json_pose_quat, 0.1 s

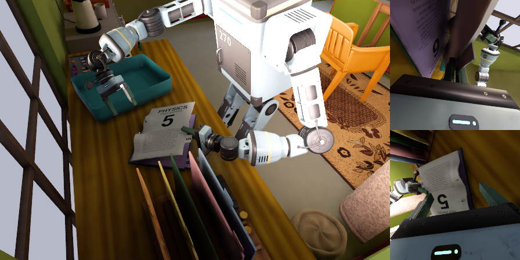R 586 -9 153, -21 64 -74, 65 -48 -59, 110. L 387 158 91, 47 -87 -14, 14 -9 99, 5. Base. Camera 664 774 813, -32 -61 -73, -90 44 2
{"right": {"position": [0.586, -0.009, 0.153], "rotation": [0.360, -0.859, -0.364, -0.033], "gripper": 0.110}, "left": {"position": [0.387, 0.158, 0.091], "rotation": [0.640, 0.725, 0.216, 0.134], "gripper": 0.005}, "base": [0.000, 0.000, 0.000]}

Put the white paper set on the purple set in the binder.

{"left": {"position": [0.385, 0.159, 0.073], "rotation": [0.595, 0.760, 0.244, 0.098], "gripper": 0.000}}
